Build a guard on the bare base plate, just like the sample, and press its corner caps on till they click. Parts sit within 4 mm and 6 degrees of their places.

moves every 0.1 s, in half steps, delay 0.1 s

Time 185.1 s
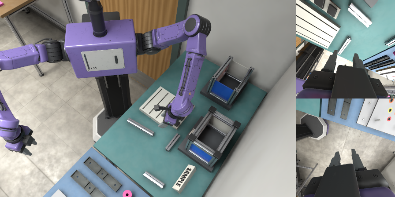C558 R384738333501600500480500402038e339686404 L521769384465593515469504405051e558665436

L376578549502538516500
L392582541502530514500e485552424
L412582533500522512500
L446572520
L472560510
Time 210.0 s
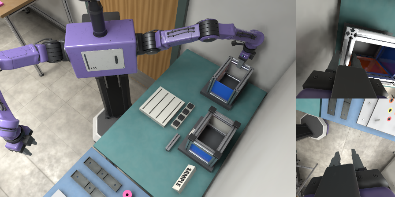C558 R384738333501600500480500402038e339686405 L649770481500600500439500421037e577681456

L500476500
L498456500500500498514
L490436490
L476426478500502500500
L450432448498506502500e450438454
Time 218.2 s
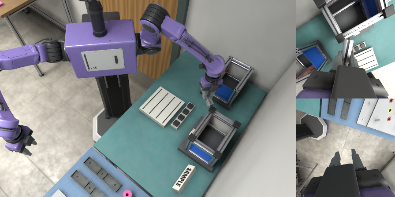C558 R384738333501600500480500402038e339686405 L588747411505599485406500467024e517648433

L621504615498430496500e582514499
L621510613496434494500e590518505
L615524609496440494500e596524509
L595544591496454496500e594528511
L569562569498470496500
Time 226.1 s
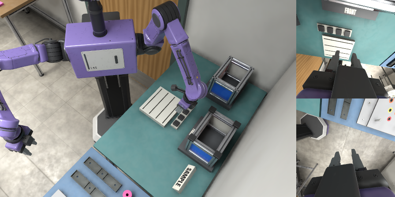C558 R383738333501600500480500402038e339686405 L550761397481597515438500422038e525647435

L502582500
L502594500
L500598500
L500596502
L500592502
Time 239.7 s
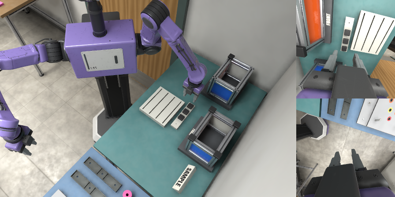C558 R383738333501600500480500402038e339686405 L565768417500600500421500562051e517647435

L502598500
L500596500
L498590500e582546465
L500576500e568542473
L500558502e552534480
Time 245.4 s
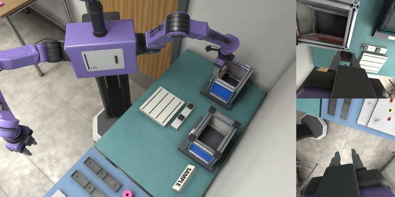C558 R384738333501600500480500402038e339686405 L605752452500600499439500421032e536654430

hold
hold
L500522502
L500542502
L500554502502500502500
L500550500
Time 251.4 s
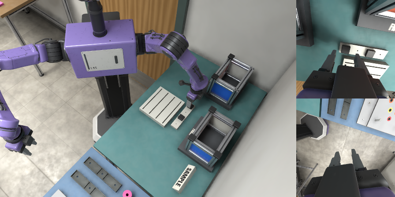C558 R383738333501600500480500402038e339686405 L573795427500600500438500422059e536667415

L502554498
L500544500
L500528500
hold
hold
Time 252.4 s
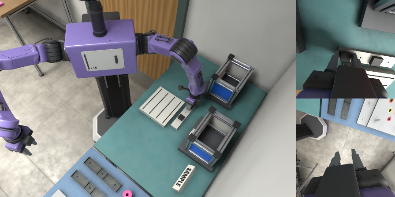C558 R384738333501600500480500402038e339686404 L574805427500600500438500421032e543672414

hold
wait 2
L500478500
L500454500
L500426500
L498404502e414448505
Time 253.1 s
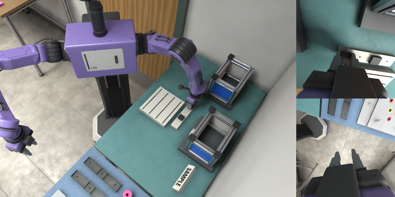C558 R384738333500600500480500402038e339686404 L574800427500600500438500422032e539668414

L498380500e390444511
L498360500e376442519
L500348502e372444531
L500342504e378452539
L510342508e396462543
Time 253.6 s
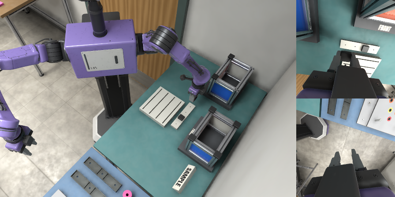C558 R384738333501600500480500402038e339686404 L574774426500600499438500422032e514657419

L522346512e424468543
L552362526e476474536
L582384541
L614420555502498500500
L634454563
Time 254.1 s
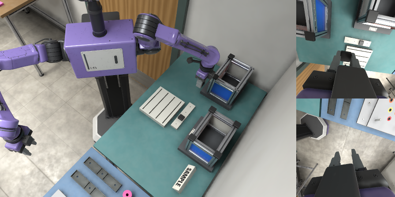C558 R383738333501600500480500402038e339686405 L582745431500600499438499422032e510651427

L645480569e634504517
L647494571e640516521
L647500573e640526527
L647500573e636534539
L647500573e632542547
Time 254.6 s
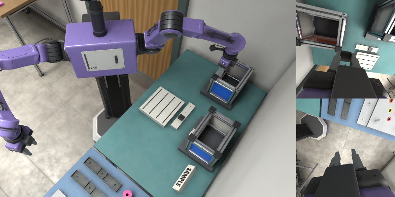C558 R384738333501600500480500402038e339686404 L611741445499600500438499421032e539653432

L647502573e628550557
L647502573e626562565
L647504573e621574573
L647510571e619592581
L641518569
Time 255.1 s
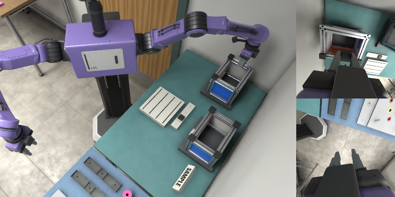C558 R384738333501600500480500402038e339686405 L638740458499600500438499421032e560663443

L622536559
L596552547
L558560528
L528554514
L508536506
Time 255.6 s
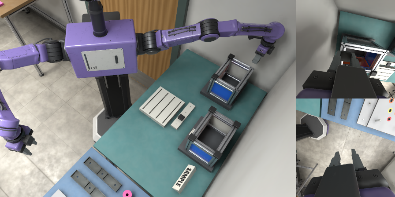C558 R384738334501600500480500402038e339686405 L662749470499600500438500421032e580687460

hold
L500506500
hold
hold
hold
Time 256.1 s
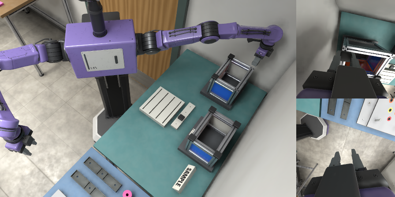C558 R384738333501600500480500402038e339686405 L663752470500600500438500421032e580688460

L500522500
L500542500
L502554500
L502552500498500500500
L502540500
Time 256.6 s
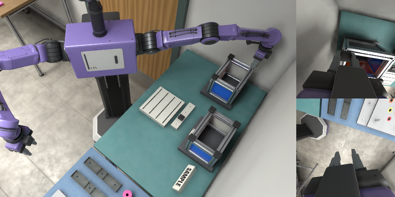C558 R384738333501600500480500402038e339686405 L663759470500600500438500421032e581691460

L500530500
hold
L498514500
hold
hold
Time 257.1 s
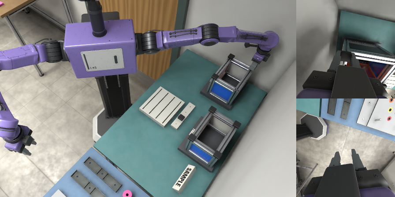C558 R383738333501600500480500402038e339686405 L663762470501600500438501421032e581692460

L500510500
L500506502
L498504502
hold
L498504502
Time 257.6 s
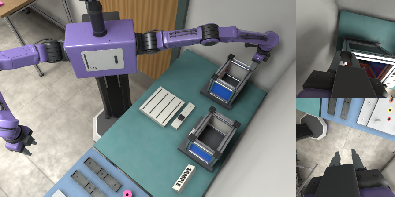C558 R383738333501600500480500402038e339686405 L663762470501600500438500421032e581692460

L498506504
L500506502
L502506502
L504506498
L504506498
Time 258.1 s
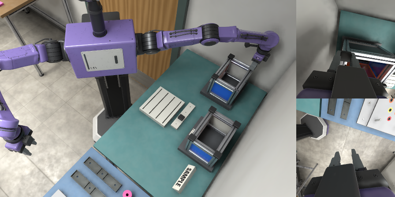C558 R383738333501600500480500402038e339686405 L663762470501600500438500421032e581692460

L502506496
hold
L498506498
L498506500
L498506502
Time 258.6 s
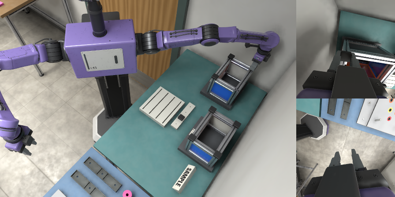C558 R383738333501600500480500402038e339686404 L663762470501600500438500421032e581692460

hold
L500508502
L500512502
hold
hold
hold
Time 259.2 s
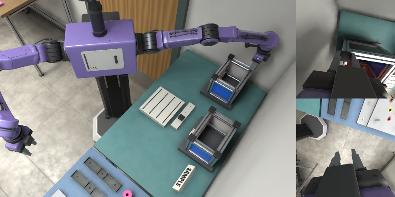C558 R383738333501600500480500402038e339686405 L663762470501600500438500421032e581692460

hold
L500498500
L500486500
L502468500
L500454500
L498452500
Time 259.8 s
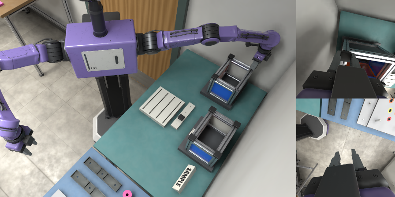C558 R384738333500600500480500402038e339686405 L664760470500600500438500421032e581691460

L496460500
L498474500
hold
hold
hold
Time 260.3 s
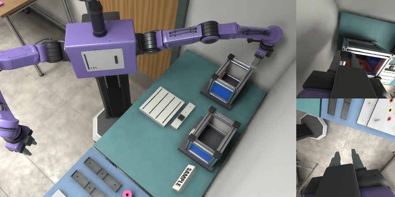C558 R384738333501600500480500402038e339686405 L663753470500600500438500421032e580689461

L500500502
hold
hold
L500500500
L500512500
L500532500
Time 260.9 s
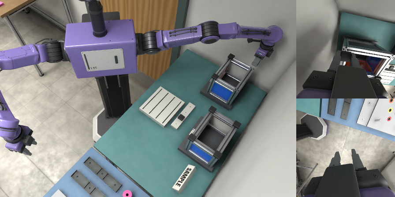C558 R384738333501600500480500402038e339686405 L663753470500600500438500421032e580689461

L498546500502500502500
L498548500
L500540500
L500532500
L500522500
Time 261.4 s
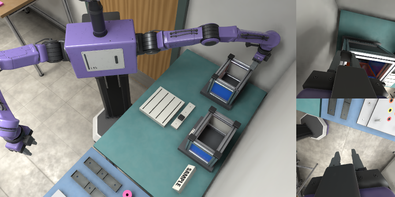C558 R384738333501600500480500402038e339686405 L663762470499600501438500421032e581693461

hold
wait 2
L500504500
L500510500
L500514500
L500518500
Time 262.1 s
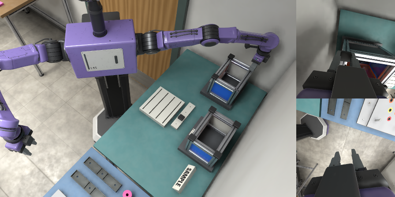C558 R383738333501600500480500402038e339686404 L663764470500600501438500421032e582693461

L500522500
L500524500
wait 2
L502518502
L502512502
L502508502
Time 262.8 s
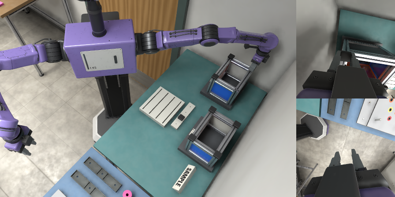C558 R383738333501600500480500402038e339686405 L663764470500600501438501421032e582693461

L502504500
L502502500
hold
hold
hold
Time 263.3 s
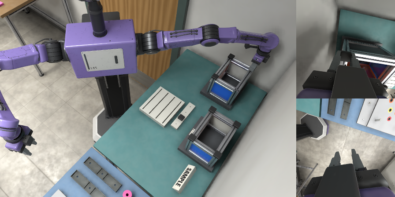C558 R384738333501600500480500402038e339686405 L663764470499600500438500421032e582693461

L500502500500500500514
hold
hold
hold
L498488500
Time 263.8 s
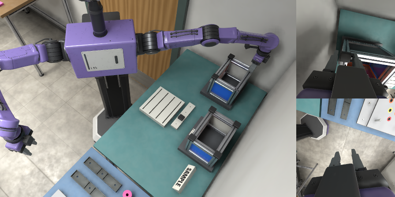C558 R384738333501600500480500402038e339686405 L663764470499600500438500421046e582693461

L498466500
L488444492500500500505e486462482
L466430480500502500500e468426460
L432434461500508500500e446394434
L398450441500516500500e421378417
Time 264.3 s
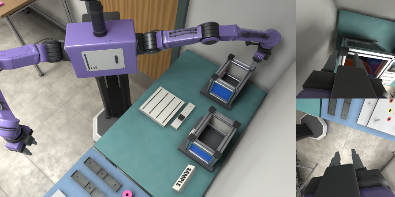C558 R384737334500600500480500402038e339686405 L659754467500600500437500422051e577683455

L375468427500526500500e405382413
L361484421500534500500e395396419
L357494419500544502500e391410431
L357500419500550502500e390424443
L359502417500556504500
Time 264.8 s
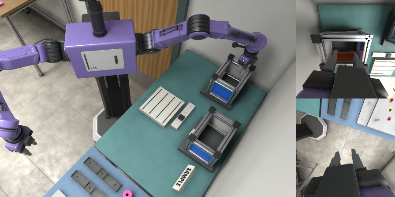C558 R384738333500600500480500402038e339686404 L632750451501600500420501440051e556661439

L359502417500558502500
L359500417500560502500
L357500419502560502500e386456481
L359500419502560502500e386464487
L359502419502558502500e386470493
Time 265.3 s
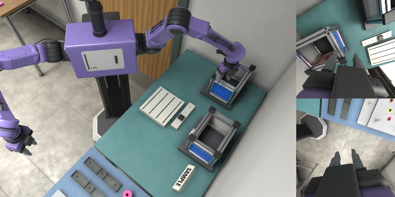C558 R384738333501600500480500402038e339686404 L603750434501600501403501477051e532650433

L359502417500558502500e388476503
L359502417500558502500e390480511
L361508419500560502500e398486515
L363518421500560502500e412492513
L375546427500560502500e440500506
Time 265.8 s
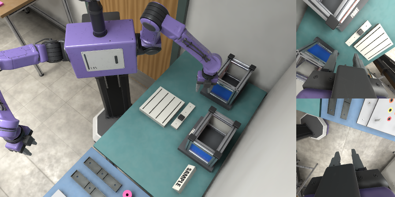C558 R383738333501600500480500402038e339686404 L575752417501600501402501519051e509646435

L390580435500558504500e480506488
L418614451500556504500e530516466
L448638470498554504500e574526449
L474646484498546502500e602538441
L490640494498534502500
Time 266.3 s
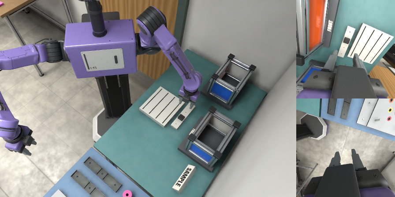C558 R383738333501600500480500402038e339686405 L559774407500600501416499555051e515650427

L496618498498520500500
L498590500
L498560500
L498532498
hold
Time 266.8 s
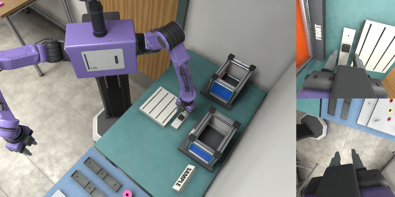C558 R384738333501600500480500402038e339686405 L558792407500600501421500562051e530659420

hold
hold
L498516500500502500500
L498532500
L498550502
L500556500500502500500
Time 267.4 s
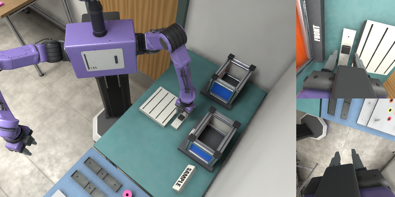C558 R383738333501600500480500402038e339686405 L558795407500600501422500562051e534662419

L500554500
L500544500
L498528500498500500500
L498512500
hold
